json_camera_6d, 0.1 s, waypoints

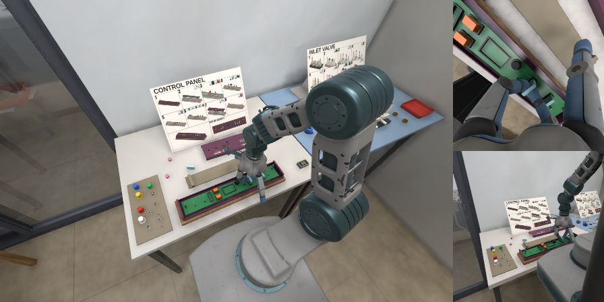R 93 108 797, 0 61 79, 91 -33 26, 4, tips 0 -11 157, 111 0 149, 0 12 157, -104 0 153. Base. Head -23 52. Camera 759, 0 -61 -79
{"arm": {"position": [0.093, 0.108, 0.797], "rotation": [-0.420, -0.720, 0.553, 0.908, -0.330, 0.259], "gripper": 0.004, "thumb": [0.000, -0.011, 0.157], "index": [0.111, 0.000, 0.149], "middle": [0.000, 0.012, 0.157], "ring": [-0.104, 0.000, 0.153]}, "base": [0.000, 0.000, 0.000], "head": [-0.397, 0.915]}

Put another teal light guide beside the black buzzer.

{"arm": {"position": [0.093, 0.112, 0.802], "rotation": [-0.429, -0.716, 0.550, 0.903, -0.337, 0.266], "gripper": 0.000, "thumb": [0.000, -0.005, 0.155], "index": [0.111, 0.000, 0.148], "middle": [0.000, 0.004, 0.153], "ring": [-0.103, 0.000, 0.153]}, "base": [0.000, 0.000, 0.000], "head": [-0.395, 0.915]}
